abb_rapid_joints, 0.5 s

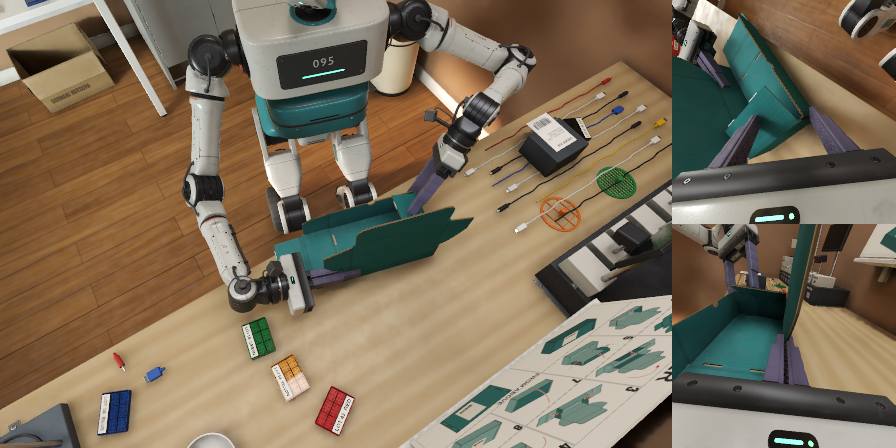R joints 43 21 -27 63 -71 81 -80, 552 -38 56, -3 98 -22, 100 3 0, 3. L joints 41 63 -35 128 -94 71 -70, 421 154 79, 27 -56 -78, -76 37 -53, 85. Torso joints 228. Base. Camera 840 -159 929, -43 12 -90, 27 96 0
T_ROB_R: MoveAbsJ [43.2,20.9,-27.1,62.7,-70.8,81.0,-80.5], vmax, fine, tool0;
T_ROB_R: g_MoveTo 2.7;
T_ROB_L: MoveAbsJ [40.7,62.7,-35.3,127.6,-94.3,71.3,-69.6], vmax, fine, tool0;
T_ROB_L: g_MoveTo 85.2;
Set_torso [228.4];
Set_base [0.0,0.0,0.0];

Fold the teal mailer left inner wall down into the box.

T_ROB_R: MoveAbsJ [43.2,20.5,-26.9,61.9,-70.2,81.5,-81.5], vmax, fine, tool0;
T_ROB_R: g_MoveTo 0.5;
T_ROB_L: MoveAbsJ [57.4,46.5,-46.2,110.1,-89.8,94.6,-72.1], vmax, fine, tool0;
T_ROB_L: g_MoveTo 83.8;
Set_base [-0.2,0.0,0.0];
